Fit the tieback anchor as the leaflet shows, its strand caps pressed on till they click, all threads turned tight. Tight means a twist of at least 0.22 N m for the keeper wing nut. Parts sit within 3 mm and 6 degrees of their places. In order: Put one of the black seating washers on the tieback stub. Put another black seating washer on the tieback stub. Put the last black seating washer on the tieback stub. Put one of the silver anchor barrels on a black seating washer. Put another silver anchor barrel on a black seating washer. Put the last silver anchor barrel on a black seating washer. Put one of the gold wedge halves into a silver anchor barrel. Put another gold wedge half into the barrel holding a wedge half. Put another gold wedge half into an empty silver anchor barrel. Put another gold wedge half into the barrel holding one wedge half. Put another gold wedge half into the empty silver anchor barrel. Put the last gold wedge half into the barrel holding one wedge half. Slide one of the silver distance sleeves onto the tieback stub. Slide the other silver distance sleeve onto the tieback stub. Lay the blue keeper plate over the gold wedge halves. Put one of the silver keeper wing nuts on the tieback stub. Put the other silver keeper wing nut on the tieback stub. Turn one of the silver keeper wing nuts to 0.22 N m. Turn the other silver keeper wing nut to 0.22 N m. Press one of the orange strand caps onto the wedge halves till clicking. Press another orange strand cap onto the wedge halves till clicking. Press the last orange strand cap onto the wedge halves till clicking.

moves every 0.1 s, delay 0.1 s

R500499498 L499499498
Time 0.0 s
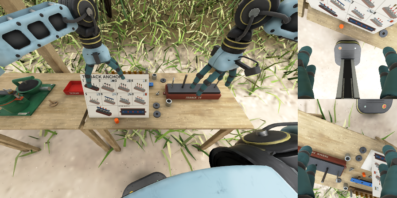C550 R557569326500600499407500463112t519434631i519566631m481566631r481434631e614526276 L455572339500600500593500537112t519566631i519434631m481434631r481566631e416528273

hold
R501500499
R502500499500501502500
R504500500500501503500e504509498
R506501500500501504500e506514498
R508502501500501505500e507518498
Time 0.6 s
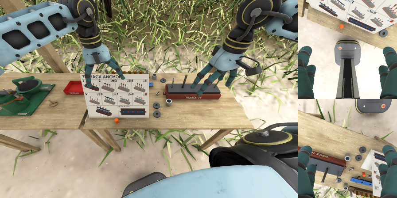C550 R558569327498600499407497464112t519434631i519566631m481566631r481434631e615529275 L455572339500600500593500537112t519566631i519434631m481434631r481566631e417528273

R508504502499501506500e507521500
R506505502499500507500e507524501
R503506503499499508500e507527502
R500507503499497508500e505529506
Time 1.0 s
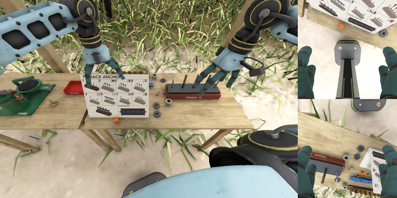C550 R560571328490599498407490465112t519434631i519566631m481566631r481434631e617536275 L455572339500600500593500537112t519566631i519434631m481434631r481566631e416529273

R497507504499495508500e502529511
R493507505499493507500e500529516
R489506506499491505500e498525520
R486505507500489503500e495519523
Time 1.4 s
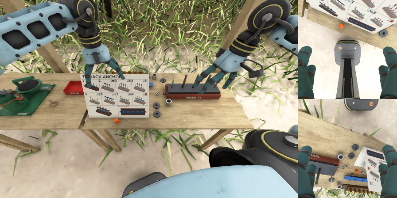C550 R559574330480598496411480460112t519434631i519566631m481566631r481434631e618546278 L455572339500600500593500537112t519566631i519434631m481434631r481566631e416528273

R485503508501488501500e493513524
R484500508501488500500e492508524
R485498507502488498500
R487496507503489496500
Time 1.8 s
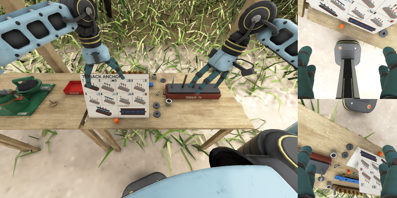C550 R554575333479598493417479448112t519434631i519566631m481566631r481434631e615549286 L455572339500600500593500537112t519566631i519434631m481434631r481566631e416528273

R490494507503490494500e488498522 L500500498
R493492508504491493500e490488517 Le502499501
R496491507504492492500e491485512
R499490507505494491500e492481509
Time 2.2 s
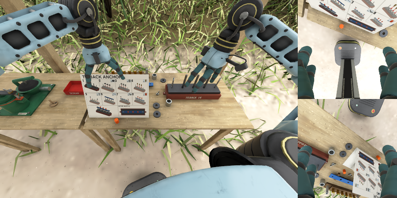C550 R551574335486599494423485438112t519434631i519566631m481566631r481434631e612548292 L455572339500600500593500537112t519566631i519434631m481434631r481566631e416529273

R502488506505495490500e493479507
R504489505504497491500e495481504
R504491503503498493500
R504493502
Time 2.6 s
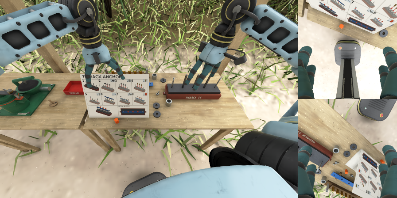C550 R552570338497600498426496433112t519434631i519566631m481566631r481434631e610542294 L455572339500600500593500537112t519566631i519434631m481434631r481566631e417528273

R503495501502499497500
hold
hold
hold
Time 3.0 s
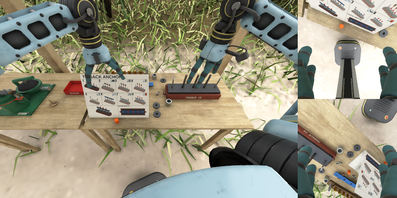C550 R553569339500600500427500432112t519434631i519566631m481566631r481434631e609541294 L455572339500600500593500537112t519566631i519434631m481434631r481566631e416528273

hold
hold
R499499498
R498499497
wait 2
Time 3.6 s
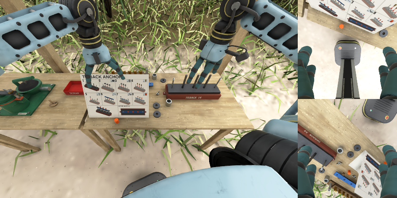C550 R553569339500600500427500432112t519434631i519566631m481566631r481434631e609541294 L455572339500600500593500537112t519566631i519434631m481434631r481566631e416528273

hold
R490522501505498505500t500503500i500497500m500497500r500503500
R481546505509495509500t500512500i500488500m500488500r500512500
R474565508513493513500t500512500
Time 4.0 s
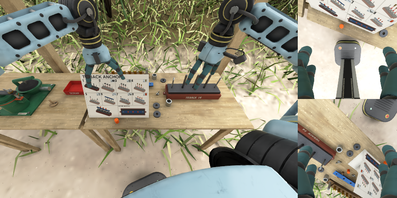C550 R550575340496600504428500431107t519439632i519562632m481562632r481438632e611544293 L455572339500600500593500537112t519566631i519434631m481434631r481566631e417528273

R471573509515492515500t500511500i500489500m500489500r500511500
R469575509516492517500t500511499i500490499m500490499r500510499
R468576508516492518500t500510500i500489500m500489500r500511500
R468576508515492518500t500503500i500494500m500494500r500506500
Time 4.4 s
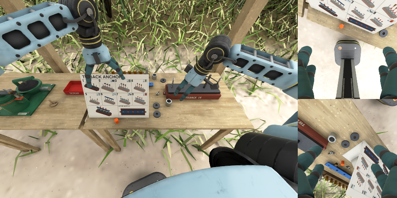C550 R540601344478596519435500424078t519454631i519548631m481548631r481452631e614552288 L455572339500600500593500537112t519566631i519434631m481434631r481566631e416528273

R469577509515492518500t500515500i500477499m500477499r500523499
R469577509515492519500t500505500i500494500m500494500r500506500
R470577509514492519500t500515498i500479497m500479497r500521497e488505521 Le502501502
R470577509514492519500t500494500i500508500m500508500r500492500e480512530
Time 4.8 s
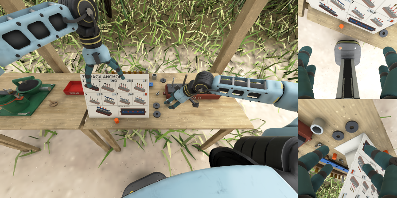C550 R529627349457585531441500419053t519464631i519534631m481534631r481466631e612554291 L455572339500600500593500537112t519566631i519434631m481434631r481566631e416528273

R470575508513492519500
R471567504511492517500
R475556500508492515500
R484537497
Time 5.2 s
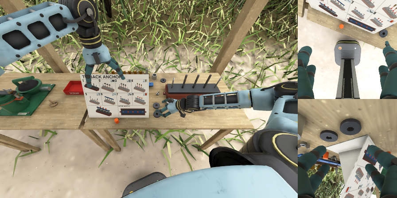C550 R519650352439570537449500414069t519457631i519542631m481542631r481458631e605564301 L455572339500600500593500537112t519566631i519434631m481434631r481566631e416528273

R493519497502498505500
hold
hold
hold
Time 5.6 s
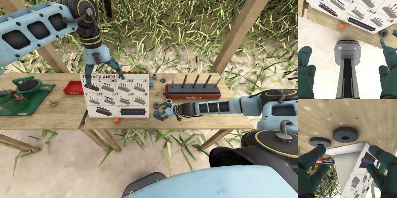C550 R517655352435566537450500413069t519457631i519543631m481543631r481457631e603569301 L455572339500600500593500537112t519566631i519434631m481434631r481566631e416528273

hold
hold
R497507502
R494514505
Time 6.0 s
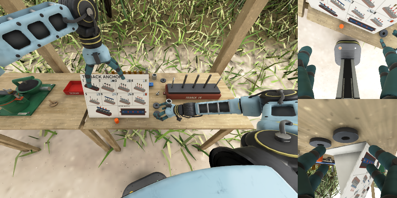C550 R517655352435566537450500413069t519457631i519543631m481543631r481457631e603570301 L455572339500600500593500537112t519566631i519434631m481434631r481566631e416529273

R490519507501500500500
R489520506
R490516505
R493511503e492514501
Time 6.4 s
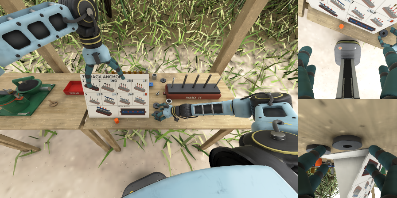C550 R514662355435566537450500413070t519457631i519543631m481543631r481457631e599576302 L455572339500600500593500537112t519566631i519434631m481434631r481566631e417528273

hold
R498502499
hold
hold
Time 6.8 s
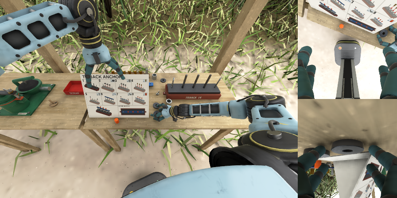C550 R513663355435566537450500413070t518457631i519542631m481543631r481457631e598578303 L455572339500600500593500537112t519566631i519434631m481434631r481566631e416529274

hold
R499500499t500506500i500494500m500495500r500505500
Rt500512500i500488500m500489500r500511500
Rm500489500r500511500
Rt500512500i500488500m500488500r500512500
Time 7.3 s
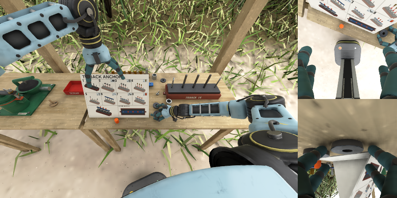C550 R513663355435566537450500413058t518464631i519538631m481536631r481463631e598577303 L455572339500600500593500537112t519566631i519434631m481434631r481566631e417529273

R500500499t500505500i500488500m500488500r500512500
Rt500498500i500499500m500487500r500513500
Rt500501499
Rt500508499i500492499m500495498r500505498
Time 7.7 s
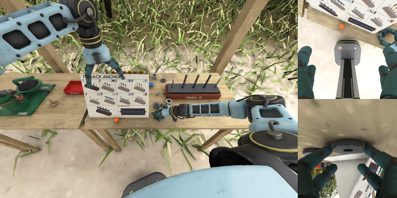C550 R513663355435566537450500413051t518467632i519534632m481523632r481477632e598577303 L455572339500600500593500537112t519566631i519434631m481434631r481566631e417529273

Rt500513498i500483497m500491496r500509496
Rt500515497i500477495m500486494r500514494
Rt500513497i500476494m500489495r500511495
Rt500515496i500474493m500491496r500509496
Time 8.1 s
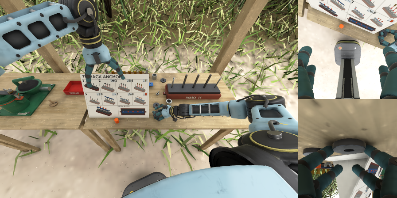C550 R513663355435566537450500413047t518471631i519535631m481511627r481489627e598577303 L455572339500600500593500537112t519566631i519434631m481434631r481566631e417528273

R500499499i500475494r500505499
R500497499m500497500
R500496499
R500494499t500512498i500478496m500501501r500499501
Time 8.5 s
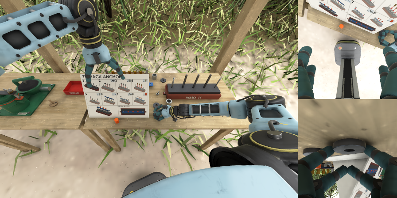C550 R513663355435566537450500413047t518472631i519534631m481507626r481493626e598577302 L455572339500600500593500537112t519566631i519434631m481434631r481566631e417528273

R499493498t500508499i500484497m500506502r500493502
R500492498t500506500i500486498m500508503r500492503e502498499
R500490498t500507499i500485497r500493502e503496499
R500488498t500509498i500484497m500503501r500497501e503495499
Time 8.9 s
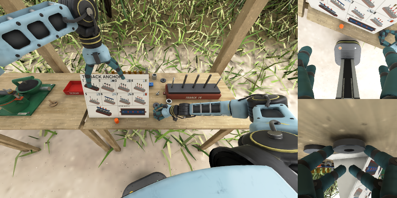C550 R513661355435566538450500413048t518470632i519534631m481513628r481487628e599576302 L455572339500600500593500537112t519566631i519434631m481434631r481566631e417528273

R499485498t500510498i500482497m500498499r500501499
R500484499t500512497i500480496m500496498r500504498
R504478500500503500500t500513497i500478495m500494498r500506498
R509472504500506500500t500514497i500476495m500494498r500507498
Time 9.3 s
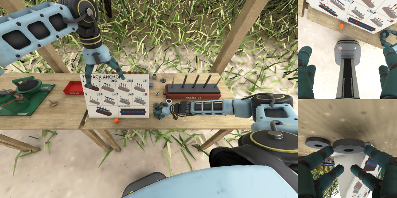C550 R513656355435566538450500413047t518471631i519534631m481512628r481488628e601573301 L455572339500600500593500537112t519566631i519434631m481434631r481566631e416529273

R523468510500510500500t500515496i500474493m500494497r500507497
R536469518500513501500r500504498
R547471523500515501500i500475494m500497499
R550472525500515500500
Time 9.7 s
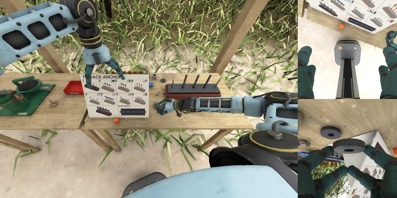C550 R522646360440566545440500420046t518471631i519534631m481507626r481493626e608567296 L455572339500600500593500537112t519566631i519434631m481434631r481566631e417529273

R551471526501515500500
R551472526501516500500
R552472527501516500500
R552472527500516500500
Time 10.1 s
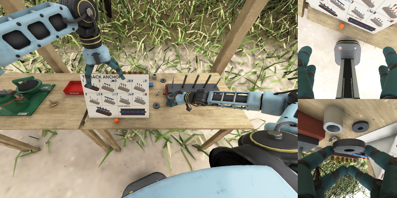C550 R540637370449566555426500432046t518471631i519534631m481507626r481493626e612559291 L455572339500600500593500537112t519566631i519434631m481434631r481566631e416529273

R552471527500516500500
R552471527500516500500
R552472526500516500500
R552472526500516500500
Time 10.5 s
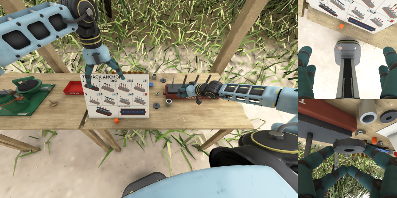C550 R558628380460566564415500447046t518471631i519534631m481507626r481493626e615553286 L455572339500600500593500537112t519566631i519434631m481434631r481566631e416529273

R552472526500516500500
R551471527501515500500
R551471527501515499500
R551471527501516499500
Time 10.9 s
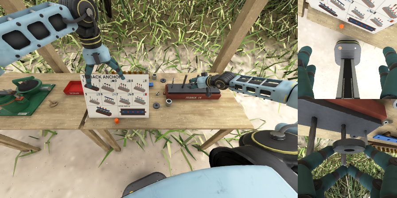C550 R576619389472566570407499463046t518472631i519534631m481507626r481493626e615551285 L455572339500600500593500537112t519566631i519434631m481434631r481566631e416529273

R552471527500516500500
R552471527500516500500
R550473526500515500500
R548478524500515499500
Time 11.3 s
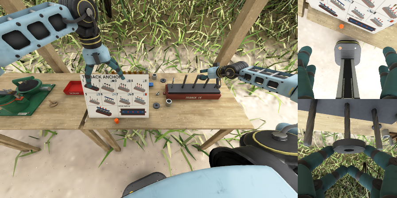C550 R594609399485566574402499481046t518472631i519534631m481507626r481493626e615551286 L455572339500600500593500537112t519566631i519434631m481434631r481566631e416529273

R539493519500513499500
R528507514501511499500
R515516507501509500500
R507517503501506500500
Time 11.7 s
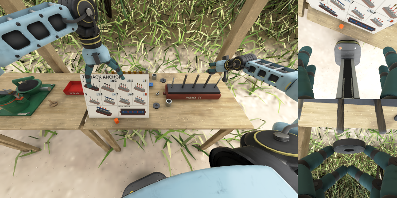C550 R607608406496566575400500495046t518472631i519534631m481507626r481493626e613554290 L455572339500600500593500537112t519566631i519434631m481434631r481566631e416529273

R502511500
R499505498
R498501498500501499500
hold
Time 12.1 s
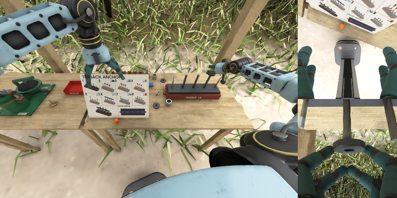C550 R608612407499566575400500499046t518472631i519534631m481507626r481493626e612555291 L455572339500600500593500537112t519566631i519434631m481434631r481566631e416529273

hold
hold
hold
R501502499501500500500
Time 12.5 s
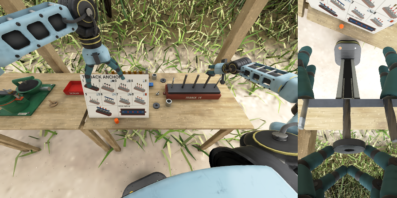C550 R608612407500566575400500500046t518472631i519534631m481507626r481493626e612556291 L455572339500600500593500537112t519566631i519434631m481434631r481566631e416529273

R503505499502500501500
R503509499
R502512499
R500524499
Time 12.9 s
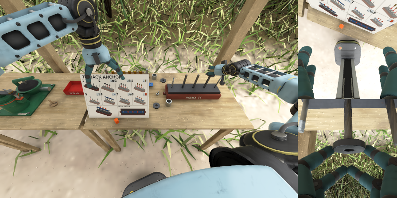C550 R609615407499565576400499499046t518472631i519534631m481507626r481493626e612557291 L455572339500600500593500537112t519566631i519434631m481434631r481566631e416529273

R499536499
R499548498
R499553498
R499551498
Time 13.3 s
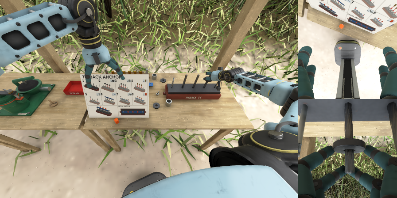C550 R609630407499565576400499499046t518472631i519534631m481507626r481493626e609563295 L455572339500600500593500537112t519566631i519434631m481434631r481566631e416529273

R499545498
R499535498
R499525498
R499514497
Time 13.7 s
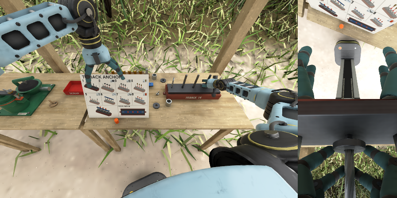C550 R609644407499565576400499499046t518472631i519534631m481507626r481493626e605570298 L455572339500600500593500537112t519566631i519434631m481434631r481566631e416529273

hold
R500500498
hold
hold
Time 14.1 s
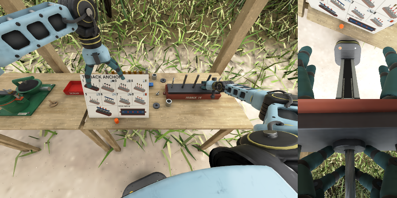C550 R609646407499565576400499500046t518472631i519534631m481507626r481493626e604571299 L455572339500600500593500537112t519566631i519434631m481434631r481566631e416529273

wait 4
R498498498
hold
hold
R498497498
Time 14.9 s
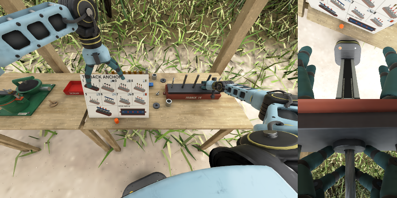C550 R609646407499565576400499500046t518472631i519534631m481507626r481493626e604571299 L455572339500600500593500537112t519566631i519434631m481434631r481566631e416529273

hold
hold
hold
Rt500507499i500487498m500499500r500501500
